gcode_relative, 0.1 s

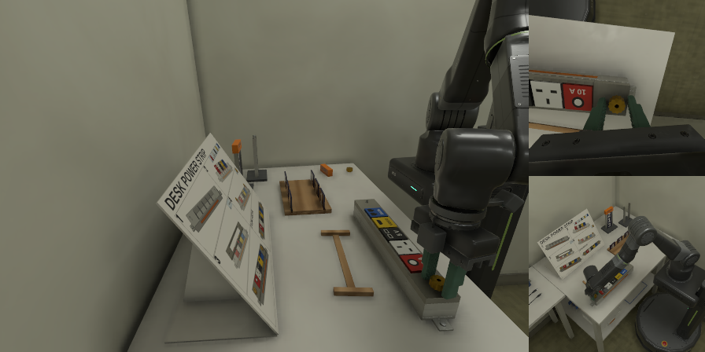R 362 467 68, 0 1 -100, -17 99 1, 34. Base. Camera 651 807 418, -1 -93 -37, -100 3 -6

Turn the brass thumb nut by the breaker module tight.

G91 G1 X0.0 Y0.5 Z0.2 A0.0 B0.0 C12.9 S34.2
